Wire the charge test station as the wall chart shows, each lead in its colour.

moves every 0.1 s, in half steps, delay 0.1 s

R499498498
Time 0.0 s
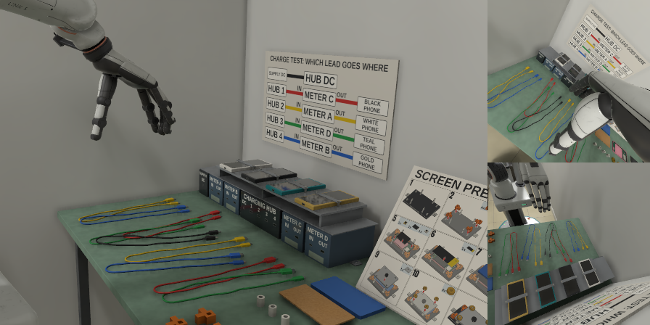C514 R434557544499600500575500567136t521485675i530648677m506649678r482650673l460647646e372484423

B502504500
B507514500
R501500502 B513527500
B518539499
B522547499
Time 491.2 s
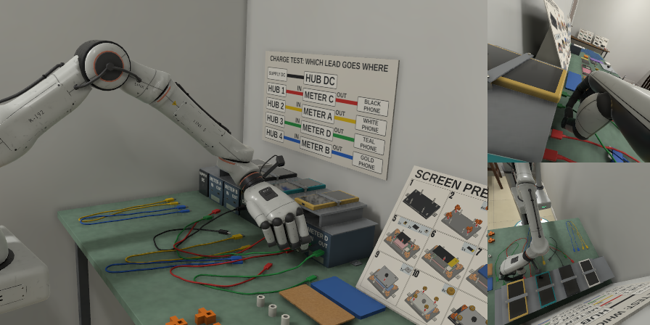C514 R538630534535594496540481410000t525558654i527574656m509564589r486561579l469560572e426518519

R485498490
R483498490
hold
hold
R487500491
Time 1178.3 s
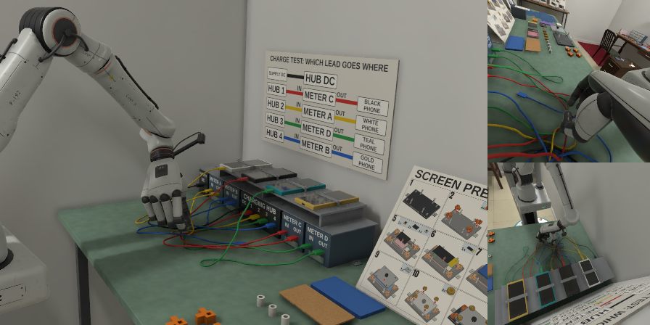C514 R471627560530595498496499400003t525549655i526585657m509562605r486557594l469555585e401505528

R548506493
R536506496
R520504497501500498500
hold
R499496498
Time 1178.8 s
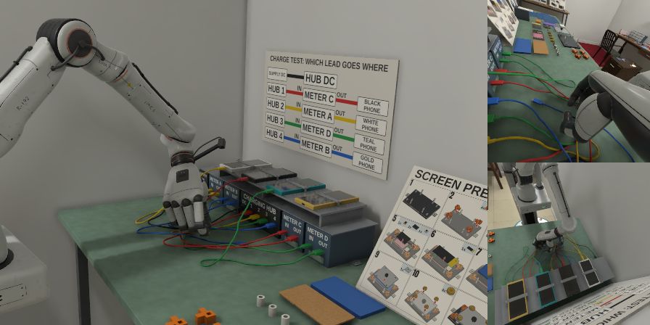C514 R481629559531595498495499400003t525549655i526585657m509562605r486557594l469555585e405508529

hold
hold
hold
R514510498501498502500
R529522498501496502500
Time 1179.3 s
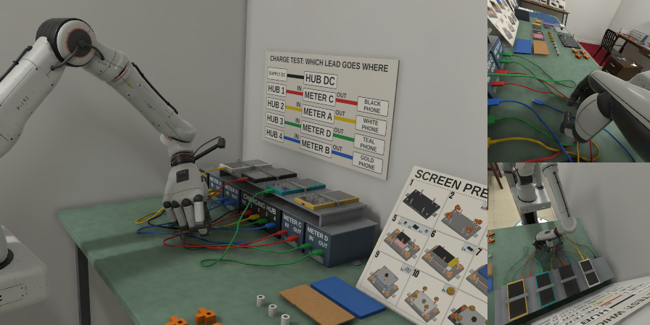C514 R481629559531595498495500400003t525549655i526585657m509562605r486557594l469555585e405508529

R529528498500496500500
R518524497502496499500
R507518496
R501514498
hold
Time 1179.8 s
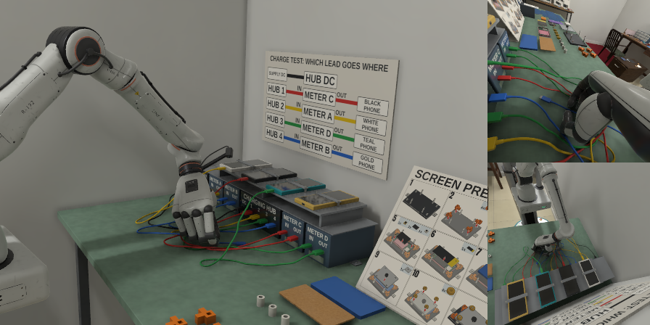C514 R487636558530595500498500400003t525549655i526585657m509562605r486557594l469555585e409512530

hold
R499502498
Rt499499500
Rt500501500i500497500
Rt500504500i500495500
hold
Ri500496501
Rt499503501i500496501
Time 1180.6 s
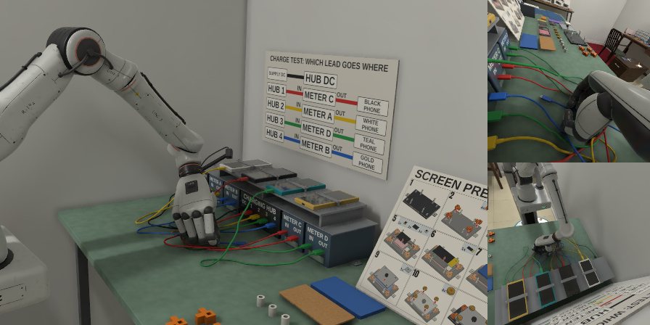C514 R487636559530595500498500400000t525553654i526580656m509562605r486557594l469555585e409512531

Ri500495501
Rt500503500i501495500
Rt500504500i501495499
Ri501495499
Rt500504500
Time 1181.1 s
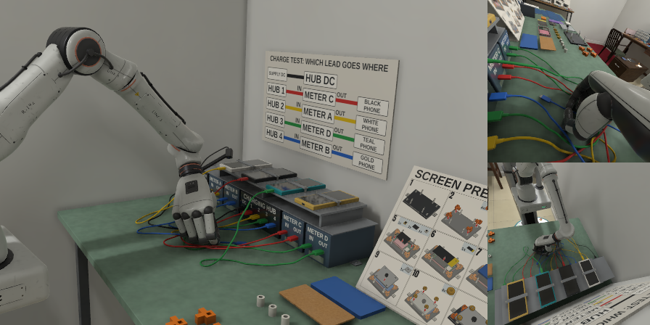C514 R487636559530595500498500400000t525556655i527575657m509562605r486557594l469555585e409512531

Rt500503499i500496498r500500499l501500499
Rt501510495i502489494m500500496r500501496l501501497
Rt502517491i503483489m500499495r500500496l501501496
Rt502518490i504482488r500500496l501501496
Rt502518490i503482488m500500495r500500496l501501496
Rm500500495r500500496
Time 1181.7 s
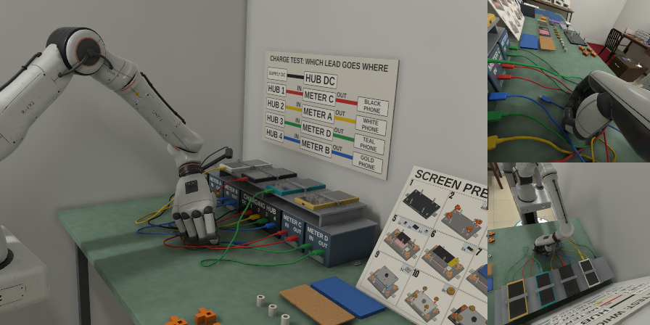C514 R487636559530595500498500400000t525557654i527574657m509561600r486557589l470556580e409512531

R497502497r500501496l500501497
R489498497m500500496r500501496l500501497
R478494496m500500496r500501496l500501497
R468492497500498500500m500500496r500501496l500501497
R465492500500496500500t502514492i503486491m500501496r500501496l500501497
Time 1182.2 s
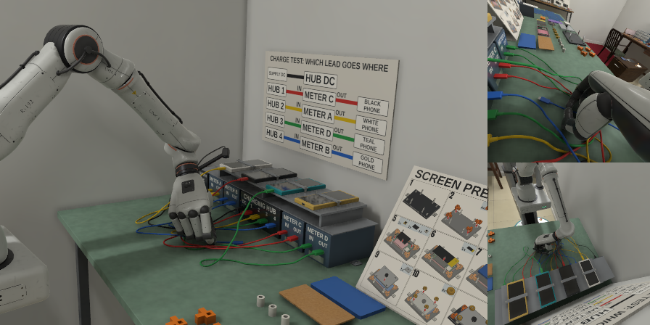C514 R484635558530595500498500400000t525557655i527574657m509561593r486558583l470558575e408511530

R461494501500496500500t501510495i502490494m500501497l500501497
R460494499500496500500t501508496i502491495m500502498r499502498l500501498
R464496498500496500500m500502498
R469496500500496500500t501509495i502490494r499502499
R481498499i502491495
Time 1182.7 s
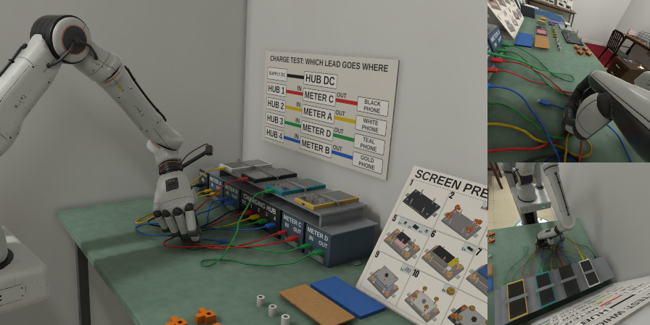C514 R473634559531595501503500400000t525557655i527574657m509564589r486560579l469560572e402506529

hold
Rt500509496m500500501
hold
hold
Rt500507496i500492495m500500501r500500501l501499501
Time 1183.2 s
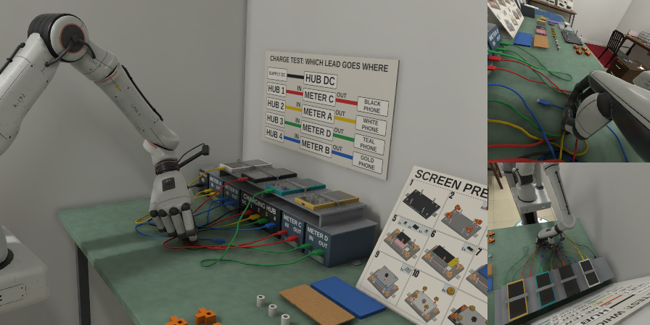C514 R472634559531595501503500400000t526557655i528574658m509564589r485561579l469560572e401505529

Rt499502498i499499497m500498506r500499502l501499502
Rt499495499i498506498m500498512r500497509l501497507
Rt499493500i498509499m499501511r501495510l501497511
Rt499492501i498509501m500500506r500498511
Rt500496501i499505501m500500503
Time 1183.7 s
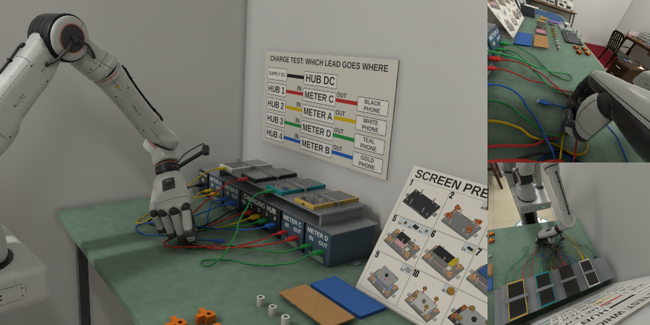C514 R472634559531595501503500400000t524552654i526581656m509563601r486556589l470556581e401505529

Rt500499500m500500503r500500502l500500502
Rm499500503r500500501
R501492498
R506480498501500502500i500499500m500499502
R510476499500496508500
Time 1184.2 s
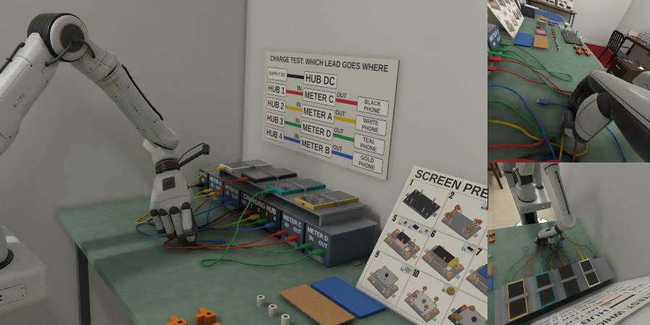C514 R472633559531595501503500400003t524549655i525585657m509562604r486557593l469556584e401505529

R516484500499494517500
R522492498498492523500
R525494499497490526500
R518496499498492521500
hold
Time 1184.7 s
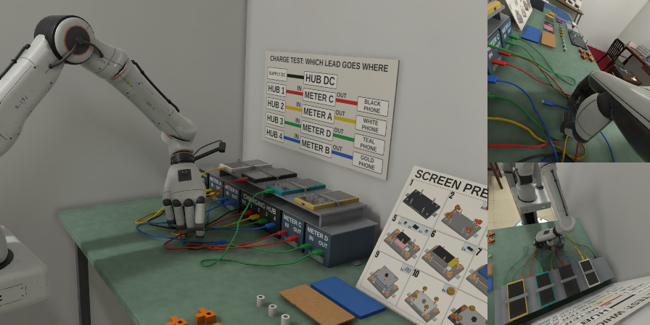C514 R477630559512599501510500400002t524549655i525584657m509562606r486557593l469556584e405506527

R501498498
hold
hold
R513506496500486500500
R529512492500474500500
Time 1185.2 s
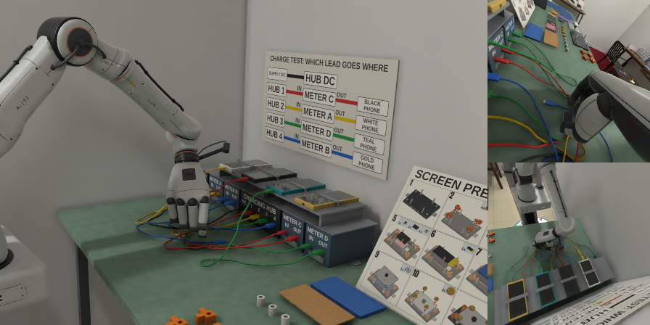C514 R478631559510600501515500401002t524549655i525584657m509562606r486557593l469556584e406507527

R530516489502474499500
R523518494501480498500
R513518496501488498500
R505516496
R501508498
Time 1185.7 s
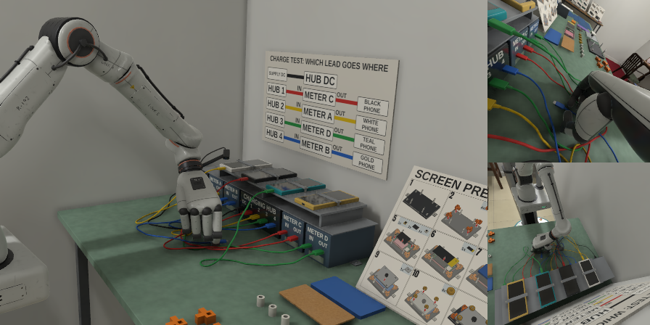C514 R484636558510599504530501405002t524549655i525584657m509562606r486557593l469556584e408508526

hold
hold
R498500499
R497502497t500502500i500497500
Rt500505500i500495500
hold
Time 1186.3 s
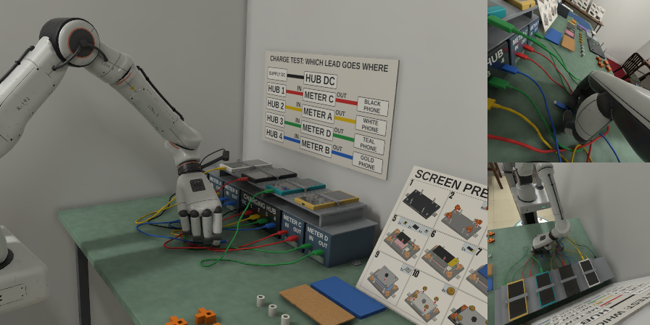C514 R484636558510599504530500405000t524550654i526583656m509562606r486557593l469556584e408508526

Ri500495500
Rt500503500i500495500
Rt500503500
Rt500503500i500496500
Rt500503500i500496500
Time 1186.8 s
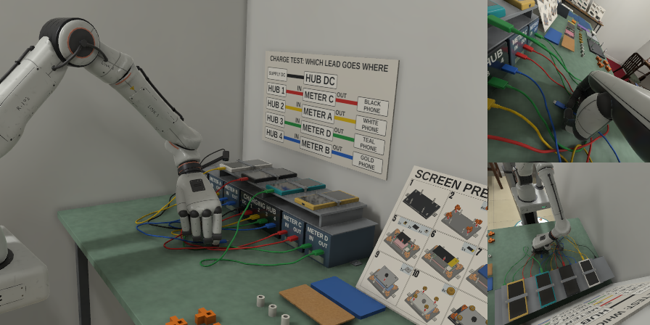C514 R484636558510599504530500405000t524556654i526577657m509561605r486557593l469556584e408507526

Rt500504500i501495500
hold
Rt500500499i500499499
Rt501508496i501492496m500500498r500501498l501500499
Rt502515492i503486491m500499495r500500496l501501496
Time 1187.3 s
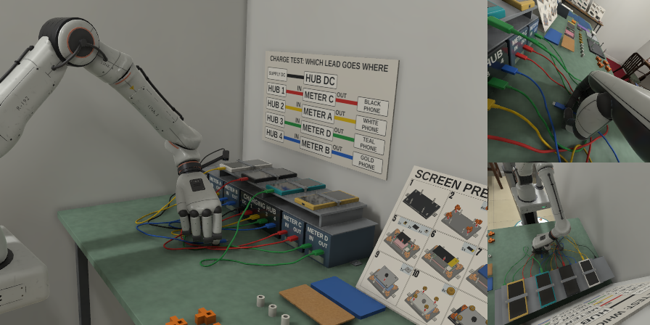C514 R484636558510599504530500405000t524557655i526576657m509562605r486557593l470556584e408507526

Rt503520490i504481489r500500496
Rm500500495r500500496l501501496
Rm500500495r500500496l501501497
R499500498r500501496l501501497
R497492497m500500496r500501496l500501497
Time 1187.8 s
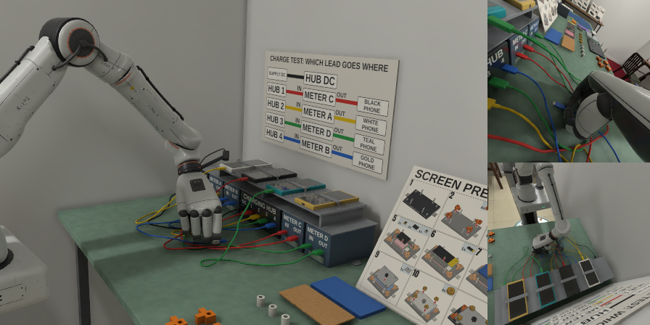C514 R484636558510599504530500405000t524558655i526575657m509561598r486557587l470557579e408507526

R495480497t503519489m500500496r500501496l500500497
R493468496m500500496r500501496l500501497
R490464494m500501496r499501497l500501497
R493476496t502515491i503485491m500501497r499501497l500501497
R498492499t502513493i503487493m500501497r499502498
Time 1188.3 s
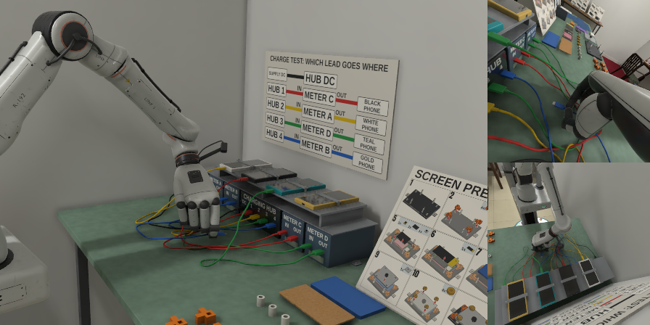C514 R482629557510599504530501405000t525557655i527575657m509562591r486558581l469559573e405504523

Rt501511494i502489494m500502498r500502498l500501498
Rt500510495i500491495m500502498r500502499
Rr500502499
hold
Rl500499501
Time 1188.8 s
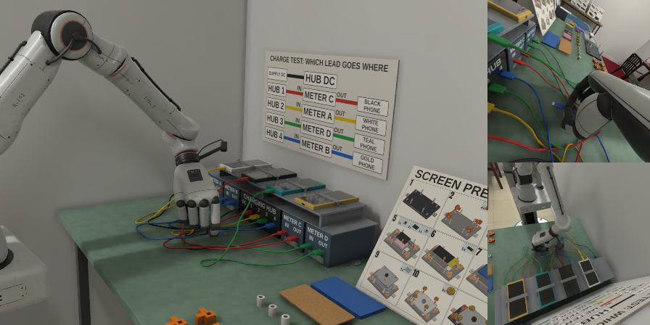C514 R482629557510599504530501405000t525557655i528575658m509564588r486561579l469560571e405504523

R496492495
R491476490500498500500
R485458483m500500501l501500500
R480446474501496498500i501490494
R481440464501496498500t501513493i501488493
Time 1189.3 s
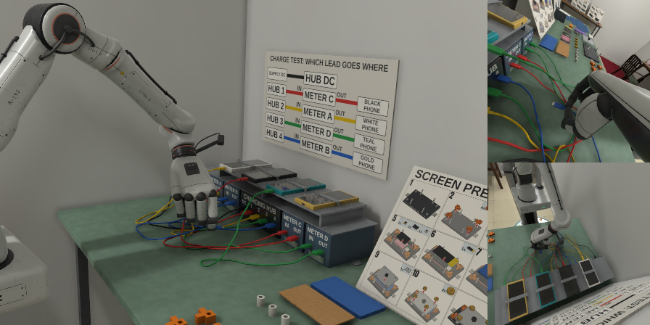C514 R479621554511599505532501405000t525557656i528575657m509564589r486561579l469559572e400498518

R488438449501496498500t501514492i501486492
R499440438501494498500t502516491i503485491
R510446431501494498500t502518490i502483489
R523454433501494498500t500520488i499482488
R543462438501494496500i504482488
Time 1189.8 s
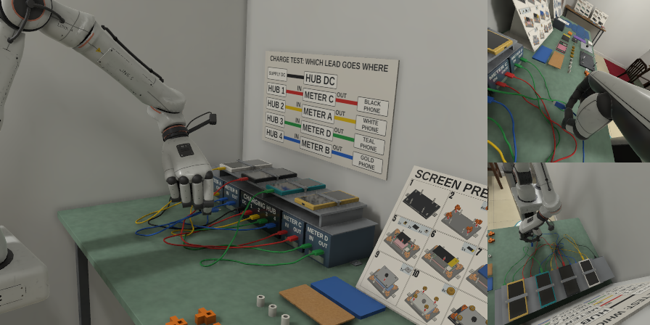C514 R480607540513599508537502407000t524557655i526574657m509564589r486561579l469559572e391490505

R561472450501494496500
R573484463501496496500
R580492473501496496500
R583494483501494496500
R586496495501496496500
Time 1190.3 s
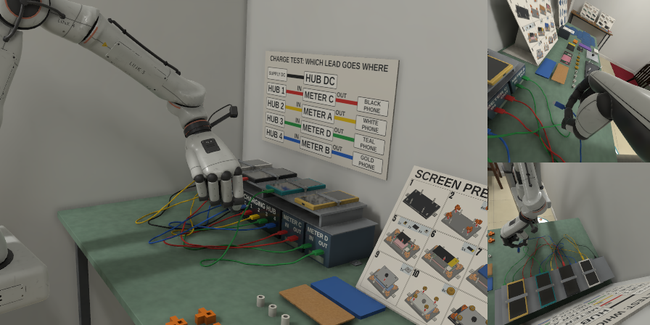C514 R501602529515598511543503410000t524557655i527574657m509564589r486561579l469559572e395490500

R584500512501498496500
R580506525501498496500
R574508533
R564508536
R553506535501498496500
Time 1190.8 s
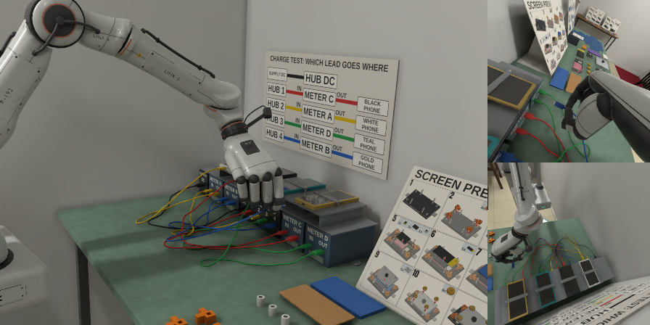C514 R522603535516598511544503410000t524557655i527574657m509564589r486561579l469559572e410499507

R543506527
R533504522
R521502515
hold
Rt502518489i503483489
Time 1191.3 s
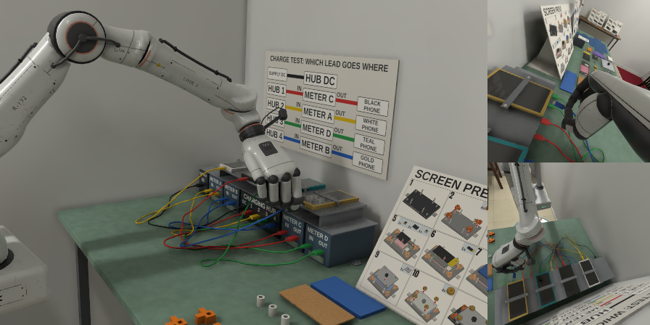C514 R530605540517598512545503411000t524557655i527574657m509564589r486561579l469559572e416505511

Rt502514492i503487492m500500499
Rt501510495i501491495m500500498r499501499l500501499
Rm500500499
Rl501500500
R498496501t502512493i503489493m500500501
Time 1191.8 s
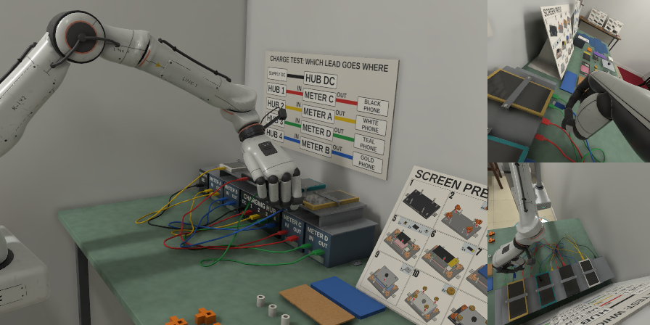C514 R530605540518598512545503411000t524557656i526575658m509564588r485562578l468560571e416504510

Rt501510495i502491495r500499500
hold
hold
hold
hold
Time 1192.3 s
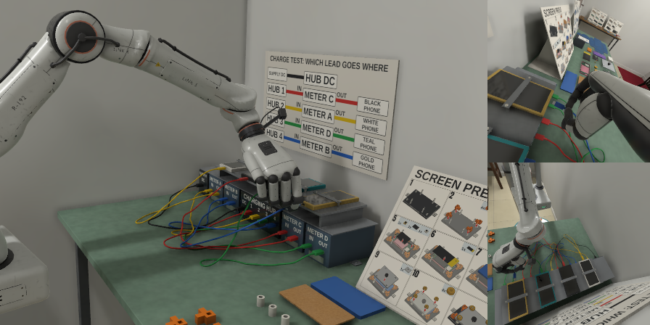C514 R530604540518598512545503411000t524557656i527575658m509564589r485561579l469560572e416504510

R501500502507504504500
R502502506514506506500
R504502505516506506500t502511494i502490494
R501500504516506504500t502513493i502488493
R501500502509504504500t502515492i502486492
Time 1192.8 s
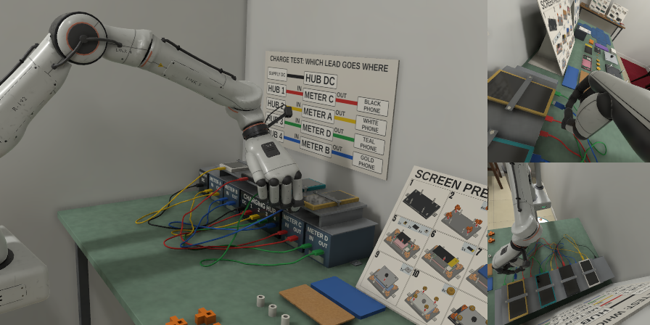C514 R531605542515597520541513410000t525557656i527575658m509564589r485561579l469560572e417505510

Rt502514492i502487492
Rt501510494i501491494r500501500
R498496499
hold
hold
